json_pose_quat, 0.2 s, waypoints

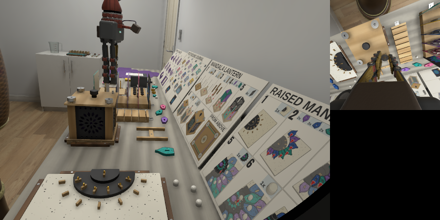R 537 190 198, 0 0 -100, -7 100 0, 22. Base. Camera 868 -489 359, -18 92 -34, 97 22 9
{"arm": {"position": [0.537, 0.190, 0.198], "rotation": [0.001, 0.036, -0.999, 0.002], "gripper": 0.022}, "base": [0.000, 0.000, 0.000]}

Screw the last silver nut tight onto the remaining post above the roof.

{"arm": {"position": [0.540, 0.192, 0.185], "gripper": 0.014}}
